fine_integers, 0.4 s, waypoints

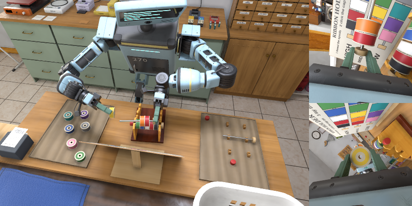R 588 -88 223, 24 92 -32, -50 -17 -85, 51. L 585 132 204, 91 -1 -40, -40 -7 -91, 30. Base. Camera 1169 232 955, -67 -12 -73, -18 98 0
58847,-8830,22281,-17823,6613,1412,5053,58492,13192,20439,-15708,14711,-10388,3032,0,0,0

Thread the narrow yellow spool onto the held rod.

59050,-8199,23025,-17127,7426,1809,4054,58605,11925,20546,-15709,14700,-10427,12,0,25,1
